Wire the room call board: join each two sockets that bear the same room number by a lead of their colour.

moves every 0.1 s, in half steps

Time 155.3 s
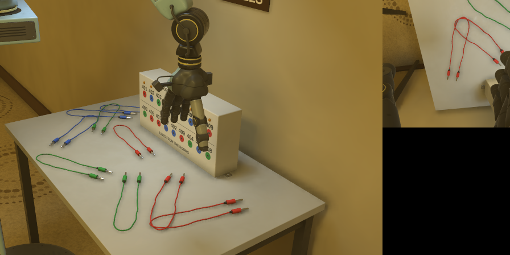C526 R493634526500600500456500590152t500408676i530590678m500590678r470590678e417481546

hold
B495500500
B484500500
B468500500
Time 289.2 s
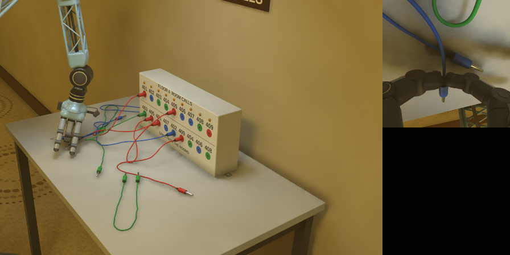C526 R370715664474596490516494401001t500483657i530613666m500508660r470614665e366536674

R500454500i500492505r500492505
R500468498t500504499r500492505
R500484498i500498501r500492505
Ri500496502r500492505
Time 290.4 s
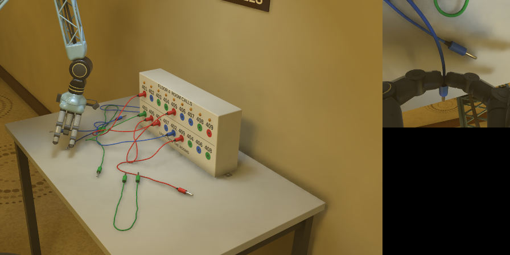C526 R370708664474596490516494401001t500483657i530610669m500508660r470606671e360530672

Rr500509494
Ri500503498r500508494
Ri500503498r500508494
hold
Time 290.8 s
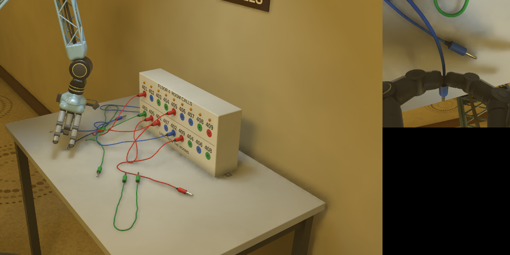C526 R370708664474596490516494401001t500483657i530613667m500508660r470616664e360530672

hold
R502492500500502500500
R504482499500506500500
R508464498500512500500
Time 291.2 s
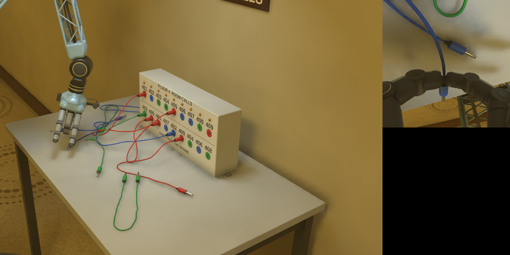C526 R371707664474596490514494401001t500483657i530613667m500508660r470620661e360529671

R512448497500518500500
R518426498500526500500
R521412495500532502500
R531404493498542502500
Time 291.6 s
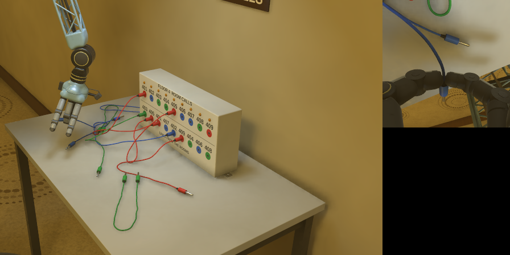C526 R373696663473596494501494400001t500483657i530613667m500508660r470620661e353519665

R539404489498552502500
R549418489498558502500
R552438486498558502500
R556462485498558502500
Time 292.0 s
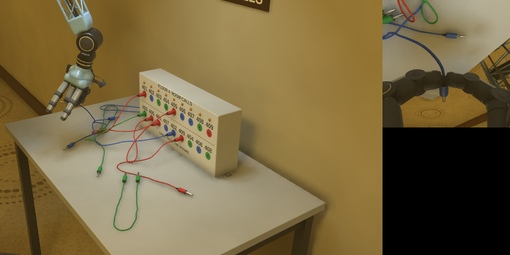C526 R383677661471596505461493408001t500483658i530613667m500508660r470620661e348510655

R557478487500560502500
R558490487500560502500
R560496484500560502500
R560500484500558502500
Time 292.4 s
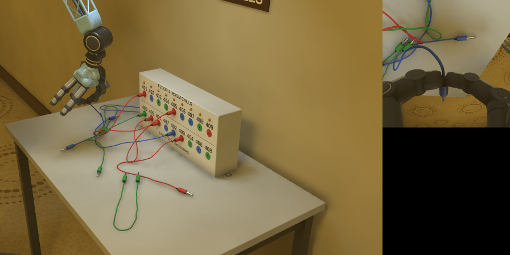C526 R394674659474595517427492432001t500483658i530613667m500508660r470620660e352510652

R560500486500558502500
R560500486500560500500
R560500486500560500500
R558500487502558500500
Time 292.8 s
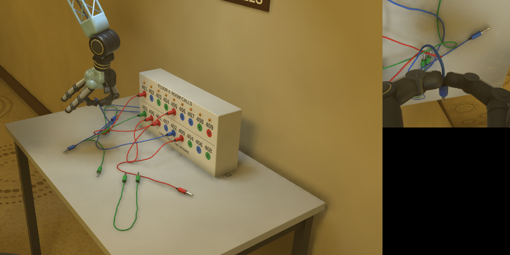C526 R405674657481595525408491462001t500483658i530613667m500508660r470620660e357512651

R560500484502558500500
R560500486502558500500
R560500486500560500500
R559502489500560500500
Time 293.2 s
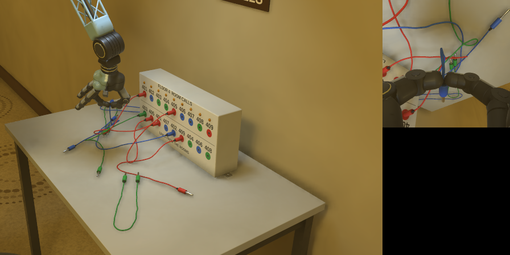C526 R419674653493594532401490507001t500483658i530613667m500508660r470620660e361514650

R559508489502560500500
R559520490502558500500
R560536492502558500500
R559558497500558498500
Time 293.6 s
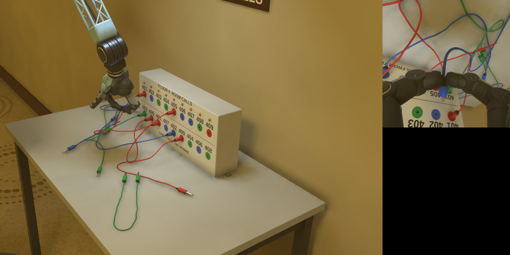C526 R430676652504594533410489542001t500483658i530613667m500508660r470620660e365518652

R555578500500556498500
R546588504502548498500
R538590506502540498500
R528580506502530498500
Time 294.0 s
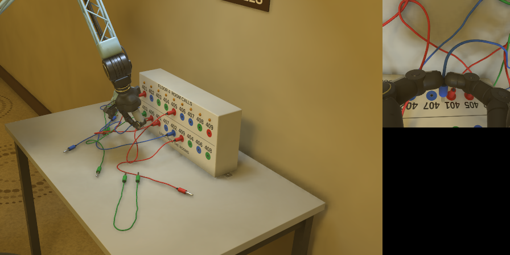C526 R442694652517594530433489574001t500483658i530613667m500508660r470620660e376530657

R518566506500520498500
R512546506500512498500e519540522
R507530503500508498500e510528518
Re504514509
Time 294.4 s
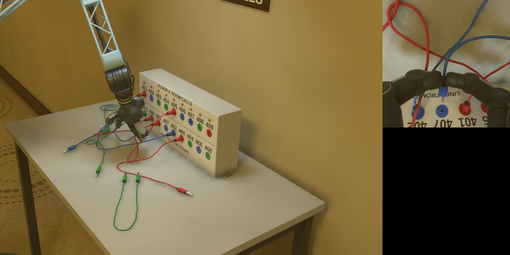C526 R445704653521594527442489581001t500483658i530613667m500508660r470620660e381539662

hold
hold
R500500500500500500500
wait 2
R508498506
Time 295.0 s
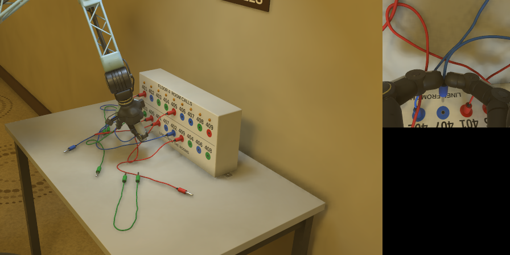C526 R445705653521594527442490581001t500483658i530613667m500508660r470620660e381540662

R517498512498498500500
R534500525496498501500
R544500533494498499500
R547498534494498499500
